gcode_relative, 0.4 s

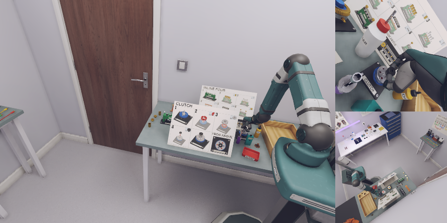R 234 -447 69, -5 -8 -100, 43 -90 5, 10, tips 17 29 106, 18 64 108, 6 45 63. Base. Camera 417 717 859, 29 -78 -55, -92 -38 6

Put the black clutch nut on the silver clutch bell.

G91 G1 X0.0 Y0.0 Z0.0 A0.0 B0.0 C0.0 S17.1
M100 (thumb) -0.9 -10.3 3.4
M100 (index) -1.5 12.8 3.7
